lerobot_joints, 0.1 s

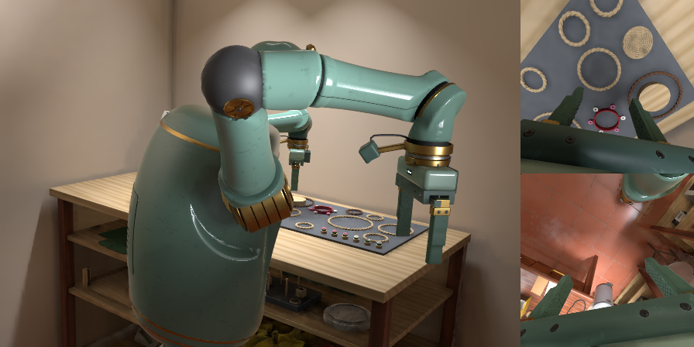R joints 38 137 -15 122 164 -98 42, 324 -422 278, 0 0 -100, 0 100 0, 110. L joints 117 102 -97 91 128 -119 19, 343 637 103, -1 0 -100, 18 98 0, 70. Torso joints 218. Base. Camera -35 -1240 565, 14 97 -22, 99 -13 5
{"right_j1.pos": 38.4, "right_j2.pos": 136.7, "right_j3.pos": -15.1, "right_j4.pos": 122.1, "right_j5.pos": 164.1, "right_j6.pos": -97.9, "right_j7.pos": 41.8, "right_grip.pos": 100, "left_j1.pos": 117.3, "left_j2.pos": 102.2, "left_j3.pos": -97.3, "left_j4.pos": 91.1, "left_j5.pos": 127.5, "left_j6.pos": -119.1, "left_j7.pos": 19.2, "left_grip.pos": 64, "t1.pos": 217.5, "forward.pos": 0.0, "left.pos": 0.0, "turn_left.pos": 0.0}

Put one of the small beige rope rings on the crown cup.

{"right_j1.pos": 38.4, "right_j2.pos": 136.7, "right_j3.pos": -15.1, "right_j4.pos": 122.0, "right_j5.pos": 164.1, "right_j6.pos": -98.0, "right_j7.pos": 41.8, "right_grip.pos": 100, "left_j1.pos": 115.1, "left_j2.pos": 93.4, "left_j3.pos": -97.5, "left_j4.pos": 85.9, "left_j5.pos": 127.1, "left_j6.pos": -115.1, "left_j7.pos": 20.9, "left_grip.pos": 64, "t1.pos": 217.5, "forward.pos": 0.0, "left.pos": -0.1, "turn_left.pos": 0.0}
